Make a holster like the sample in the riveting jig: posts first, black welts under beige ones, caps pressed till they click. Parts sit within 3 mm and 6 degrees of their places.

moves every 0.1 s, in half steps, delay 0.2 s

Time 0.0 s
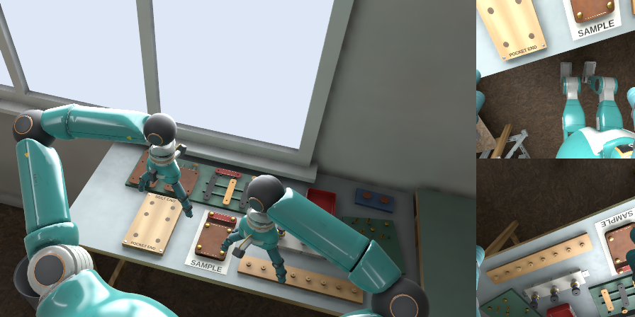C545 R526710384500600501418499557126t500425646i512574647m488574647e583666337 L471715428500600499583500444126t500575645i512426647m488426647e398669438

hold
B504500505
B513501518
B526502535
B537502549
B545503559
B549504565
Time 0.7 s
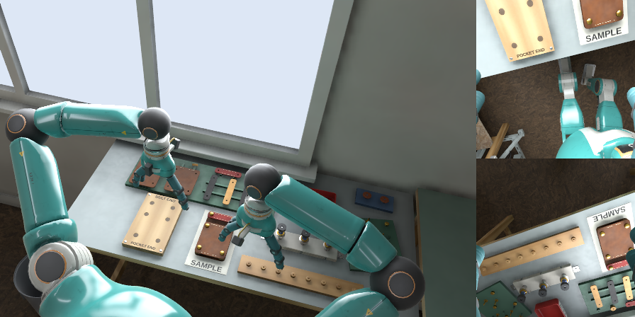C545 R524710399500600501413499548126t500425646i512574647m488574647e586666358 L465715437500600499588500452126t500575645i512426647m488426647e392669440

B549504565
B545504560
B537503550
B526502536
B513501520
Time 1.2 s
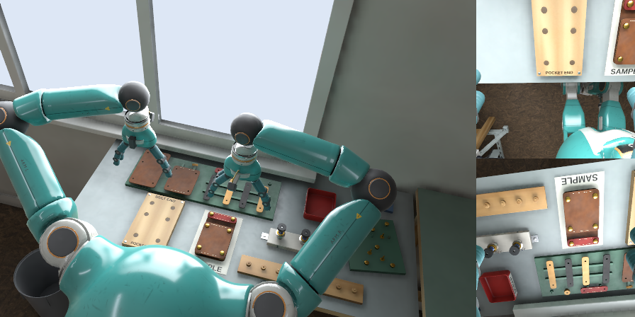C545 R517711433500600501404499529126t500425646i512574647m488574647e585666401 L451715457500600499596500472126t500575645i512426647m488426647e380669443

hold
hold
hold
hold
hold
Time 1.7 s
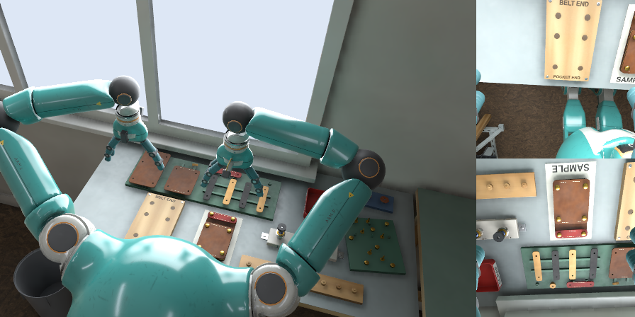C545 R513710439500600501403499524126t500425646i512574647m488574647e583666416 L446715460500600499597500477126t500575645i512426647m488426647e375669444

hold
hold
E502499
E518489
E544474
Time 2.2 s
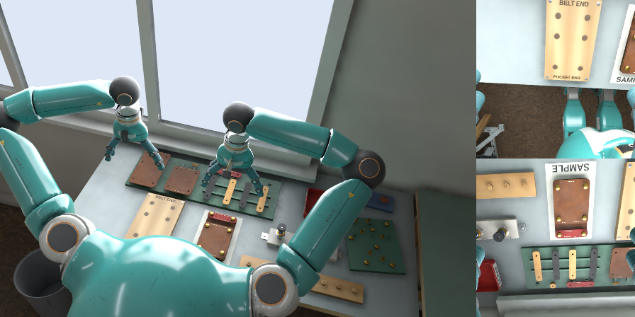C545 R513710439500600501403499524126t500425646i512574647m488574647e583666415 L446715460500600499597500477126t500575645i512426647m488426647e375669444

E566461
E569459
E549471
hold
hold
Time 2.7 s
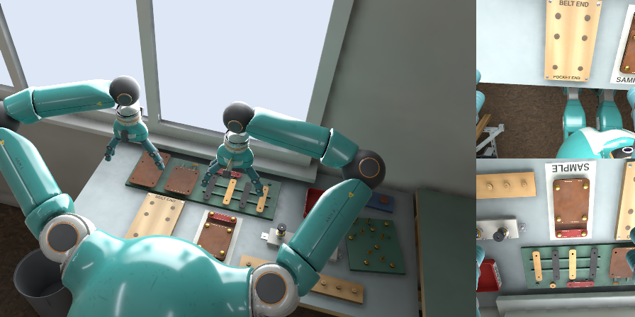C545 R513711439500600501403499524126t500425646i512574647m488574647e583666415 L446715460500600499597500477126t500575645i512426647m488426647e375669444

hold
hold
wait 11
R518508500t500503500i500497500m500497500 L489510514t500497500i500503500m500503500
R539516498t500512500i500489500m500489500 L476522530t500488500i500512500m500512500
R566526495i500488500m500488500 L461538551t500487504i500509503m500509503
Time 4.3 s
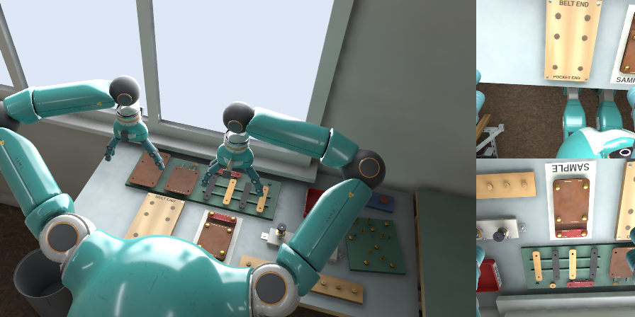C545 R513711439500600501403499524126t500425646i512574647m488574647e583666415 L446715460500600499597500477126t500575645i512426647m488426647e375669444

R585534493t500510499i500489499m500489499 L450548565t500499500i500501500m500501500
R595538493t500507499i500490499m500490499 L445554572t500500499i500503499m500503499
R597540493t500506500i500489500m500489500e561530429 L442554574i500501498m500501498
R597540493t500506500i500488500m500488500 L442554574t500498499i500502499m500502499
R597538493t500506500i500487498m500487498 L442554574502502500500t500495501i500503501m500503501
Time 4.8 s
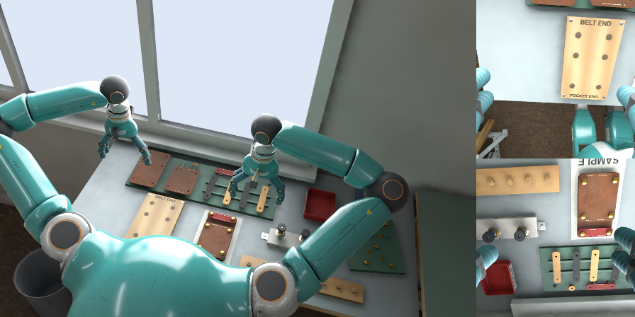C545 R532718438499600501403499524101t500439645i512558647m488558647e598674404 L435726475500600499597499477115t500567647i512434648m488434648e369676442

R599540493t500507500i500490496m500490496 L442554574t500474502i500520502m500520502
R599540493t500508500 L442554574t500499500i500501500m500501500e501512506
R597540493t500509499 L445554572t500489501i500509501m500509501
R597538493t500507497 L447550569t500512497i500491498m500491498
R597538493498500500500t500509500i500491499m500491499 L451546560502500502500t500508498
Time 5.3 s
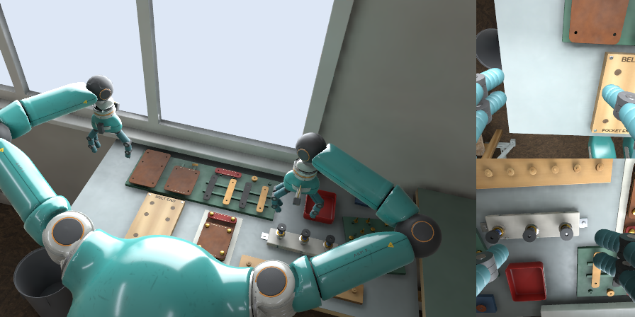C545 R560729436499600501403499524075t500449646i512541643m488541643e611682382 L419741496501600499597499476087t500551648i512447648m488447648e366682443

R597540493t500500501i500500499m500500499 L461536549
R597540493t500501498i500501500m500501500 L474526538
R597540493t500500497 L481518525
R597540493 L489510512
R597540493i500501500m500501500 L494504507
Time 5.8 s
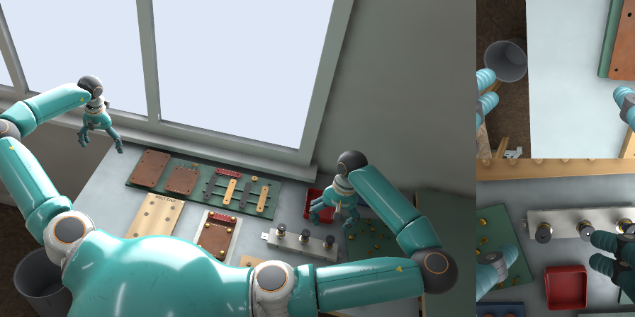C545 R587740434499600500403499524065t500457645i512539642m488539642e614686365 L407752511500600499597500476106t500562646i512439647m488439647e369687448

R597538493
R593536494
R578532495500500498500
R564526495 L500500500
R546518497
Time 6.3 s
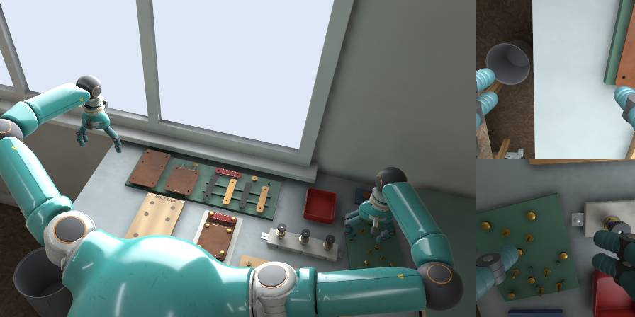C545 R614751433499600500403499524066t500458642i512541642m488541642e615687358 L406754513500600500597500476107t500563646i512439646m488439646e370687448

R529512498
R516508499
R510504500
hold
hold
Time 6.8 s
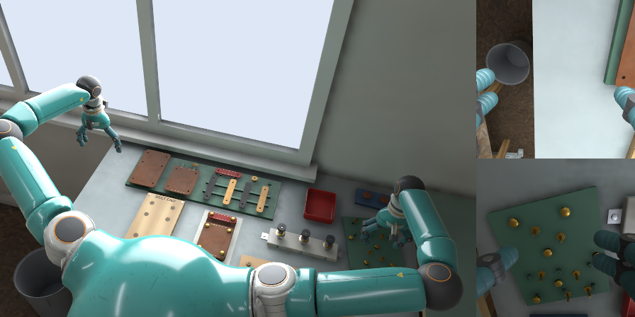C545 R625756432500600500403500524066t500458642i512541642m488541642e615688359 L406754513500600500597500476107t500563646i512439646m488439646e370687448

hold
R498512510t500505495i500492489m500492489
R498524518t500511488i500488488m500488488
R499534524t500511488i500489490m500489490
R499536526t500508492i500490496m500490496
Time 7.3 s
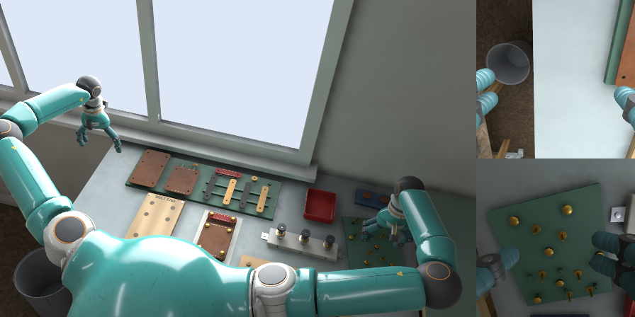C545 R626758433500600500403500524057t500461639i512535637m488535637e615688360 L406754513500600500597500476107t500563646i512439646m488439646e370687448

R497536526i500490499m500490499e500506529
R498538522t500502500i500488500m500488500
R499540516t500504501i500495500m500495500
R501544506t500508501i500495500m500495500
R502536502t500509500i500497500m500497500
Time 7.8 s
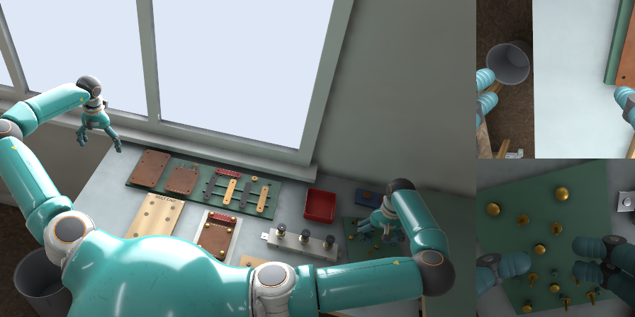C545 R625770440500600500403500524029t500472629i512518631m488518631e616692369 L406754513500600500597500476107t500563646i512439646m488438646e370687448

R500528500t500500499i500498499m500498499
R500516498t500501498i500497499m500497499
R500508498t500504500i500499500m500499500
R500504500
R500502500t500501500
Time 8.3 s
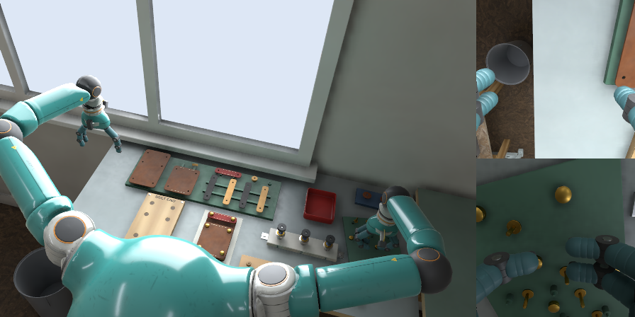C545 R626776440500600500403500524019t500479629i512515630m488515630e616693370 L406754513500600500597500476107t500563646i512439646m488438646e370687448

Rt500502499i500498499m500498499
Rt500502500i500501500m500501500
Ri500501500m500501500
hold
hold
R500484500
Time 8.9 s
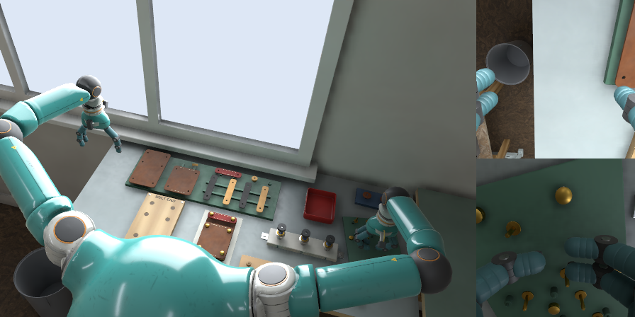C545 R626776440500600500403500524015t500483629i512516630m488516630e616693370 L406754513500600500597500476107t500563646i512439646m488438646e370687448

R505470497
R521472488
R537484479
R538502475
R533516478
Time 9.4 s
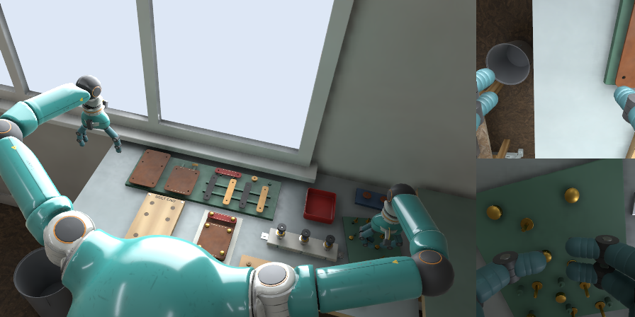C545 R630771438500600500403500524015t500484629i512516630m488516630e616692367 L406754513500600500597500476107t500563646i512439646m488438646e370687448

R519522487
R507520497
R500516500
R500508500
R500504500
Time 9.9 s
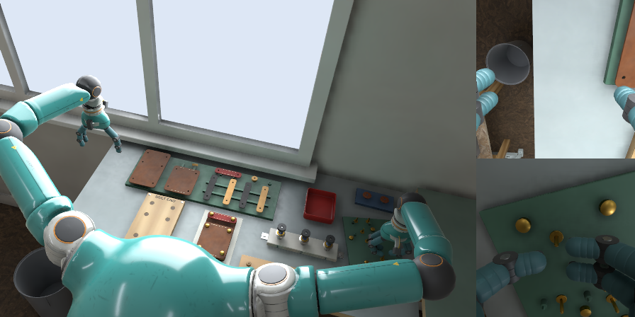C545 R634775435500600500403500524015t500484629i512516630m488516630e616693367 L406754513500600500597500476107t500563646i512439646m488438646e370687448

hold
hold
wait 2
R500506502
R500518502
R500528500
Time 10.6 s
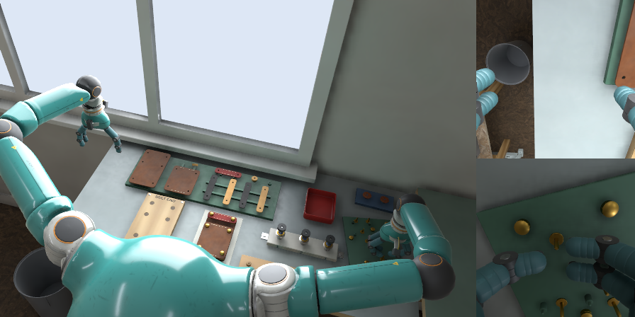C545 R634776435500600500403500524015t500484629i512516630m488516630e616693367 L406754513500600500597500476107t500563646i512439646m488438646e370687448

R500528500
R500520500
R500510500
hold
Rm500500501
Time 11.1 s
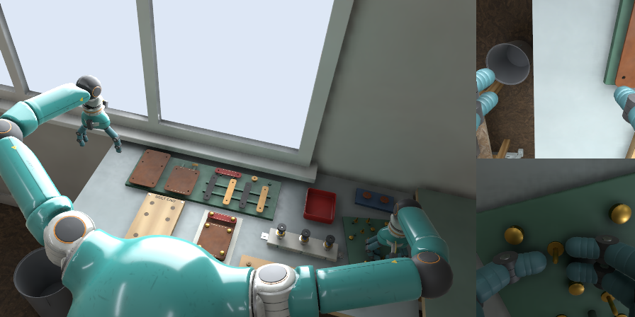C545 R634782435500600500403500524015t500484629i512516630m488516630e616695369 L406754513500600500597500476107t500563646i512439646m488438646e370687448

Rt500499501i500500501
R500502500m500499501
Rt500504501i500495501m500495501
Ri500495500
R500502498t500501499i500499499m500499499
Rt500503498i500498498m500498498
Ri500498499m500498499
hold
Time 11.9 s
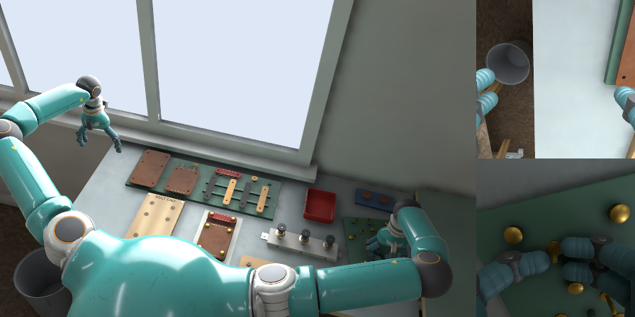C545 R634782435500600500403500524009t500487629i512512630m488513630e616695369 L406754513500600500597500476107t500563646i512439646m488438646e370687448

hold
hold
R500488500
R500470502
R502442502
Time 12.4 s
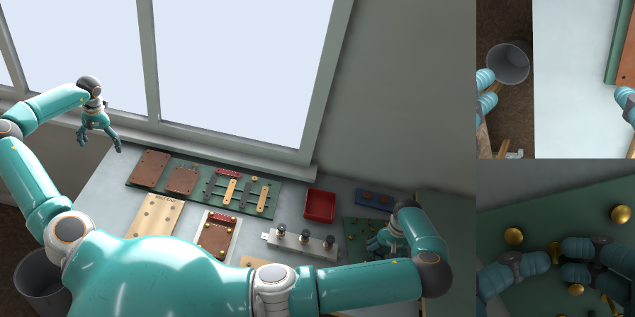C545 R634782435500600500403500524007t500487629i512512630m488511630e616695369 L406754513500600500597500476107t500563646i512439646m488438646e370687448

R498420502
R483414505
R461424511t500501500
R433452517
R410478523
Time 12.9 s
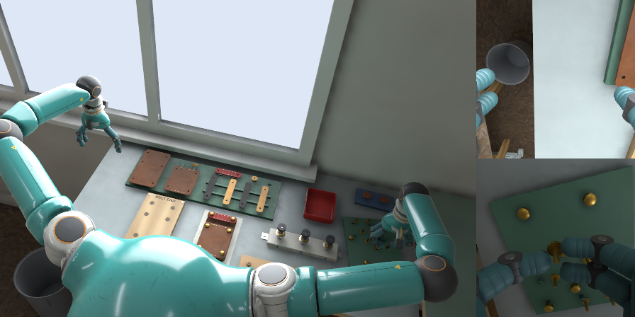C545 R632763436500600500403500524007t500487629i512512631m488511630e616691364 L406754513500600500597500476107t500563646i512439646m488438646e370687448

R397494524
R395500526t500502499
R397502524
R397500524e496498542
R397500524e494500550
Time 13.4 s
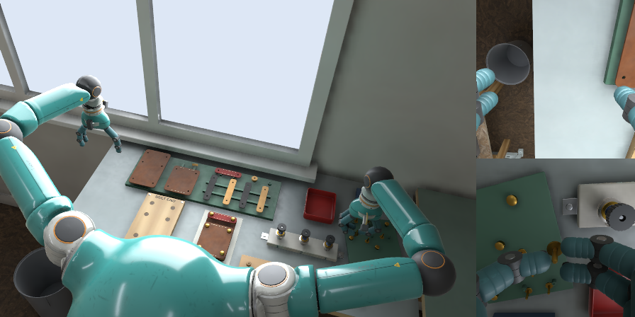C545 R606759442500600500403500524007t500487629i512512631m488511630e615690368 L406754513500600500597500476107t500563646i512439646m488438646e370687448

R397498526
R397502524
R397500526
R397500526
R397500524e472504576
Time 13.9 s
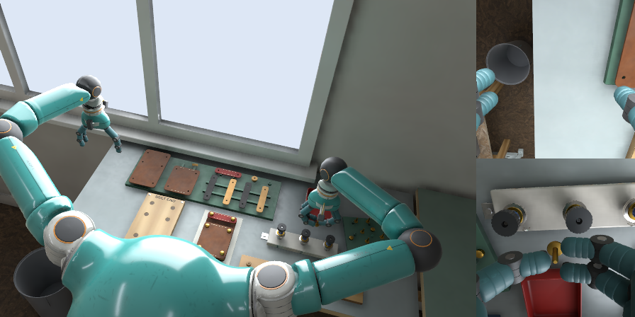C545 R577759449500600500403500524007t500487629i512512631m488511630e614691382 L406754513500600500597500476107t500563646i512439646m488438646e370687448

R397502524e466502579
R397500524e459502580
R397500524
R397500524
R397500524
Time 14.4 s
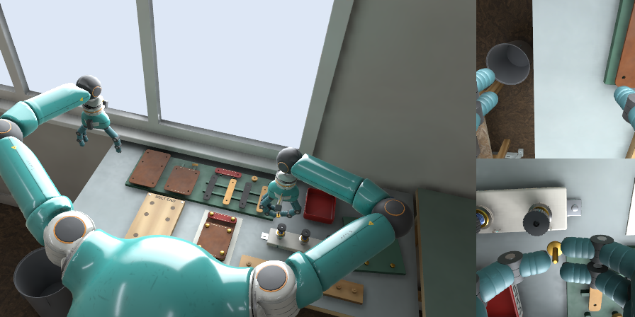C545 R548759456500600500403500524007t500487629i512512631m488511630e605693404 L406754513500600500597500476107t500563646i512439646m488438646e370687448

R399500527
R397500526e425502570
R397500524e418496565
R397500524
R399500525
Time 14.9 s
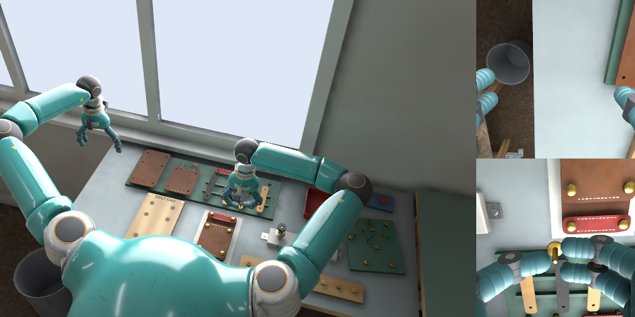C545 R519759463500600500403500524007t500487629i512512631m488511630e587695425 L406754513500600500597500476107t500563646i512439646m488438646e370687448

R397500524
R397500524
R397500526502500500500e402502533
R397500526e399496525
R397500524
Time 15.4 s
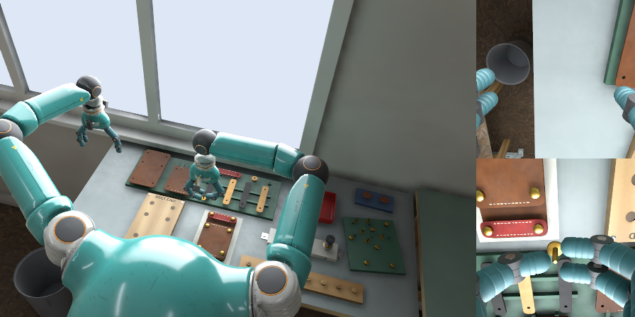C545 R491759469500600499403500524007t500487629i512512631m488511630e562696439 L406754513500600500597500476107t500563646i512439646m488438646e370687448

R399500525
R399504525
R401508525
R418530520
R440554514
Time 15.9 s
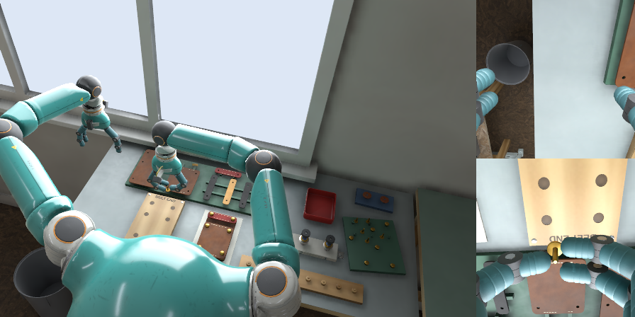C545 R462759476500600499403500524007t500487629i512512631m488511630e532698444 L406754513500600500597500476107t500563646i512439646m488438646e370687448

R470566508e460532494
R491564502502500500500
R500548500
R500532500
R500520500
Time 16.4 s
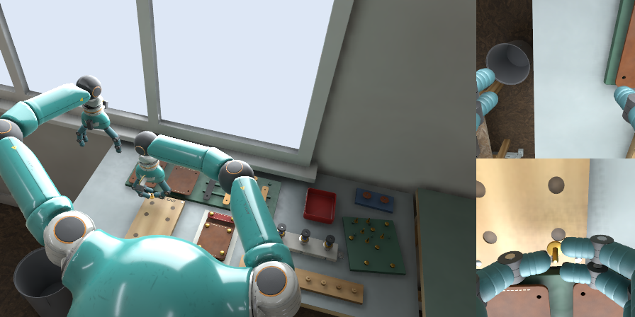C545 R451774479500600500403500524007t500487629i512512631m488511630e516706442 L406754513500600500597500476107t500563646i512439646m488438646e370687448

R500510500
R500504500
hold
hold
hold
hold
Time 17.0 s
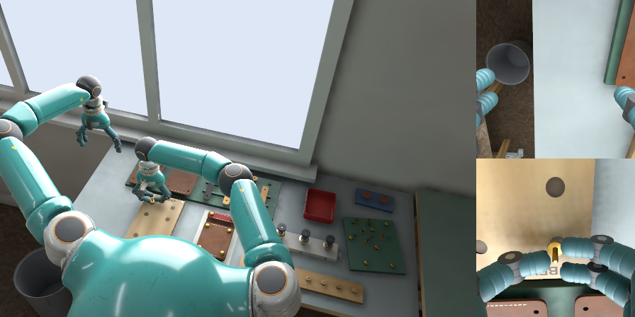C545 R451778479500600500403500524007t500487629i512512631m488511630e515709441 L406754513500600500597500476107t500563646i512439646m488438646e370687448

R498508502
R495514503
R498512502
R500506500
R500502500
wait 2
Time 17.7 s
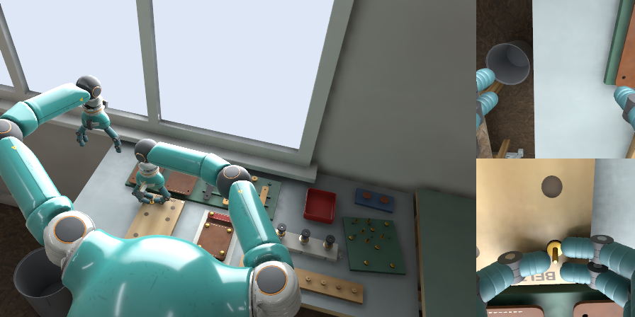C545 R451780479500600500403500524007t500487629i512512631m488511630e514711441 L406754513500600500597500476107t500563646i512439646m488438646e370687448

Rt500501500
Ri500499500
Rt500499500i500501500m500501500
Rt500498500i500503500m500503500
Rt500496500i500504500m500504500
Ri500503500
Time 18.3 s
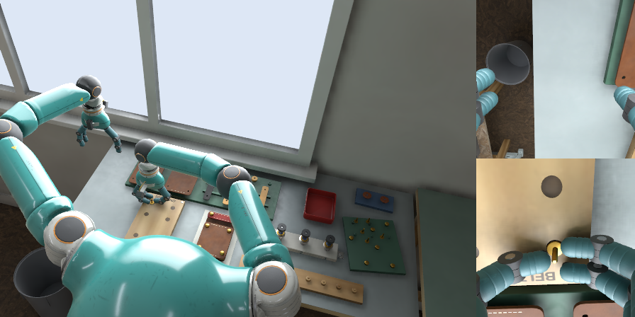C545 R451780479500600500403500524007t500487630i512512631m488511630e514711441 L406754513500600500597500476107t500563646i512439646m488438646e370687448

Ri500501500m500502501
hold
hold
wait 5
R500480500
R500454500
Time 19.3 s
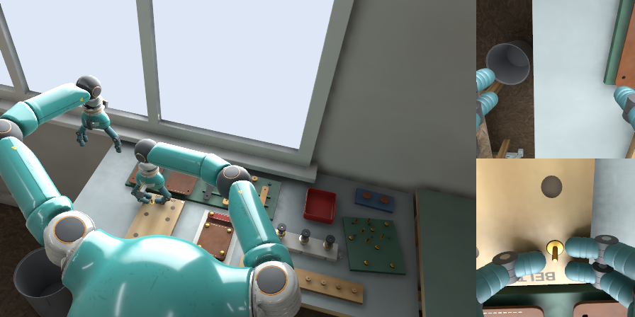C545 R451780479500600500403500524015t500483630i512515631m488515631e514711441 L406754513500600500597500476107t500563646i512439646m488438646e370687448

R504426501
R513412498m500501500e518446504
R538422493500498500500e549450508
R567446489e579464512
R593474486498496500500e600478510
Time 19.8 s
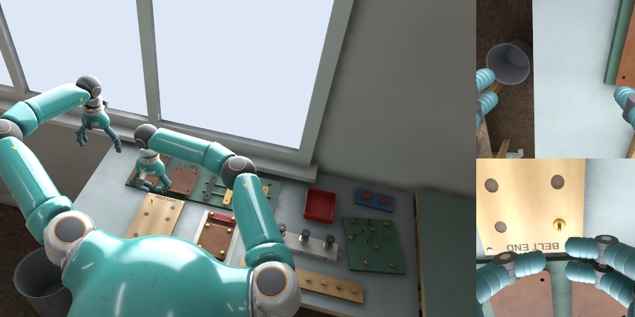C545 R453763479500600500403500524015t500483630i512515631m488515631e517703442 L406754513500600500597500476107t500563646i512439646m488438646e370687448

R604492482498494500500e609486504
R606502479e611492496
R606502479498496500500e609494487
R608500481498494500500
R608502481
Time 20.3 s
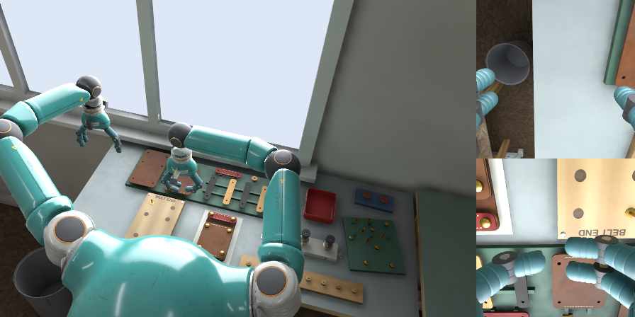C545 R479758474500600501402500520015t500483630i512515631m488516631e544696443 L406754513500600500597500476107t500563646i512439646m488438646e370687448

R608500481498496500500
R606500481498494500500e592492459
R606500481500494498500
R606500481500496498500
R607502483498496500500
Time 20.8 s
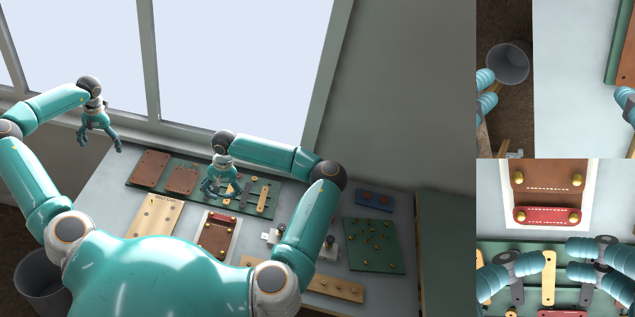C545 R512758468500600501401500515015t500483630i512515631m488516631e578695432 L406754513500600500597500476107t500563646i512438646m488438646e370687448

R607500483498496500500
R606500481500496500500
R606500481500496500500e563490431
R608500481498494500500
R607500483
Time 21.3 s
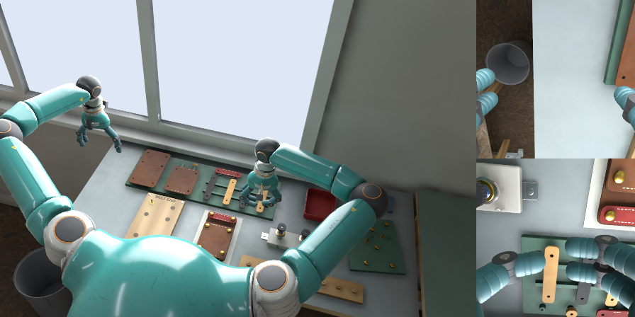C545 R539759463500600500401500511015t500483630i512515631m488516631e595696418 L406754513500600500597500476107t500563646i512439646m488438646e370687448

R606500481500496500500
R606500481500494498500
R606500481
R607500483500496500500e523488437
R607500483500496500500
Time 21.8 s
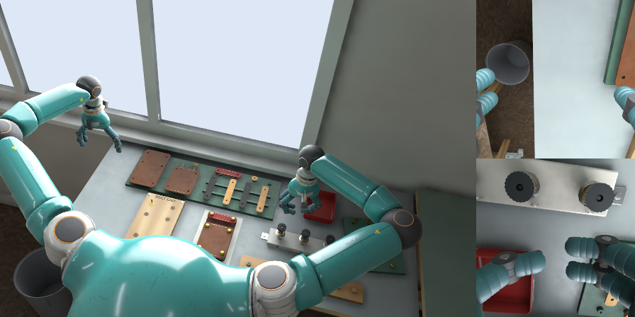C545 R569759458500600500400500506015t500483630i512515631m488516631e609694397 L406754513500600500597500476107t500563646i512438646m488438646e370687448

R608500481500496500500
R608502481500494500500
R606500483500494498500
R606500482500496498500
R606504481500496498500
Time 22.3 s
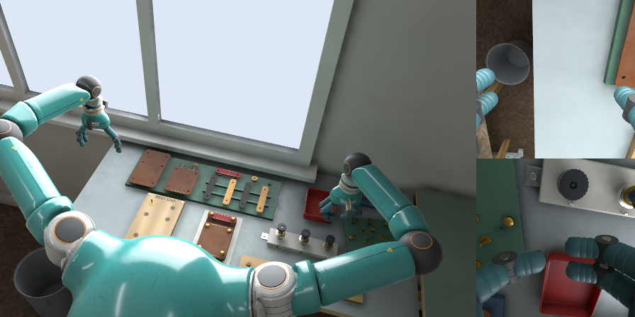C545 R602759452500600500400500501015t500483630i512515631m488516631e614693379 L406754513500600500597500476107t500563646i512439646m488438646e370687448

R595520482500496500500
R576540487498496500500
R547556491
R519564496e500510508
R504554499
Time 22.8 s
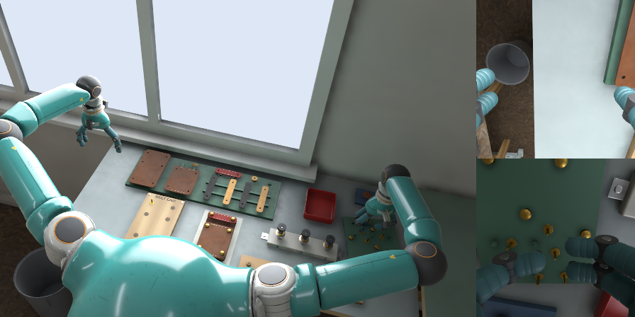C545 R624765449499600500400499498015t500483630i512515631m488516631e615694375 L406754513500600500597500476107t500563646i512438646m488438646e370687448

R500534500
R500522500
R500510500
R500504500
hold
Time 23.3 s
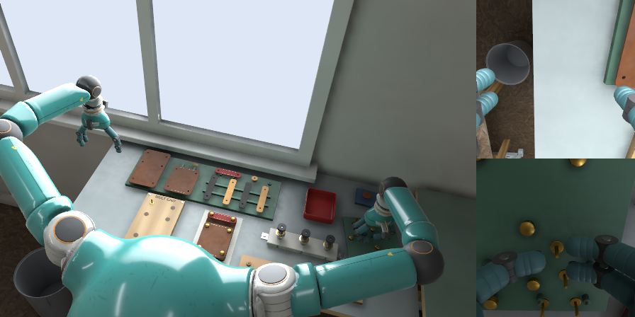C545 R625776448500600500400500498015t500483630i512515631m488516631e615697377 L406754513500600500597500476107t500563646i512438646m488438646e370687448

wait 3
R498506500
R498520498
R501528496
R500528498
R500520500
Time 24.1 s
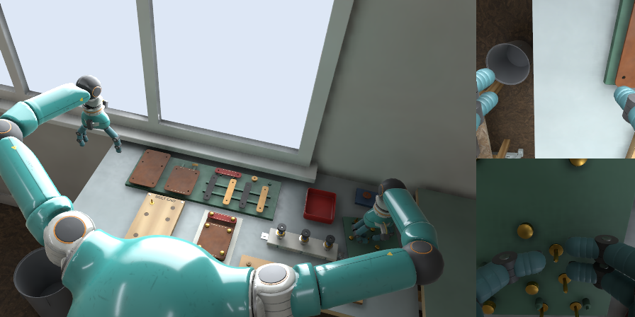C545 R625778448500600500400500498015t500483630i512515631m488516631e616697378 L406754513500600500597500476107t500563646i512439646m488438646e370687448

R500510500
hold
hold
Rt500505500i500495500m500495500
R500502498
hold
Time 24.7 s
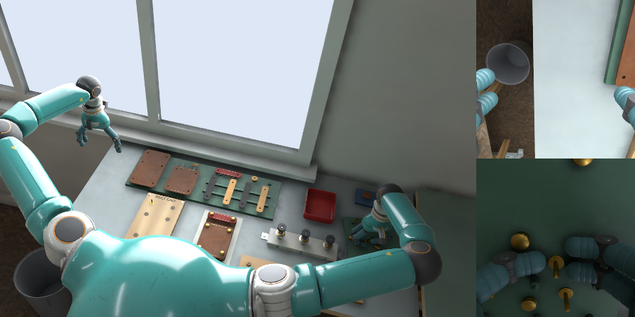C545 R625782448500600500400500498015t500483629i512515631m488516630e616699378 L406754513500600500597500476107t500563646i512439646m488438646e370687448

Rt500501499i500499499m500499499
Rt500502499i500499499m500498499
hold
R500500500
Ri500499500
hold
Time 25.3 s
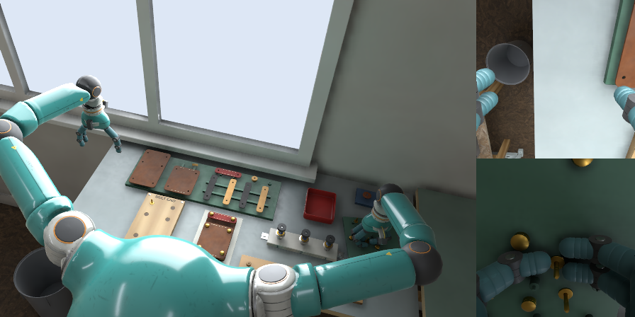C545 R625782448500600500400500498007t500487629i512511630m488513630e616699378 L406754513500600500597500476107t500563646i512439646m488438646e370687448

Ri500499500m500497499
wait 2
R500488500
R500468500
R500438500
R496416501
R478414506
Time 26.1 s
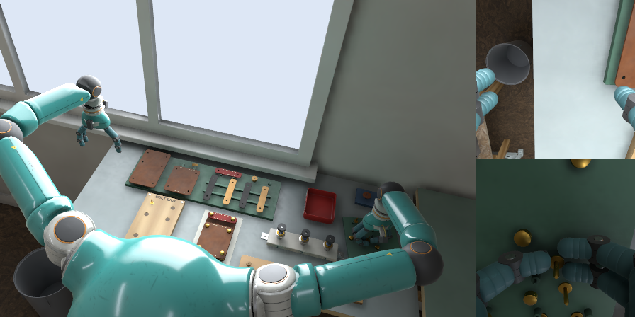C545 R625779448500600500400500498007t500487629i512510630m488512630e616698377 L406754513500600500597500476107t500563646i512439646m488438646e370687448

R453426509500502500500m500498499
R424454513500504500500
R401482515500506500500
R393498517e495496525
R391500517500504500500e493498533
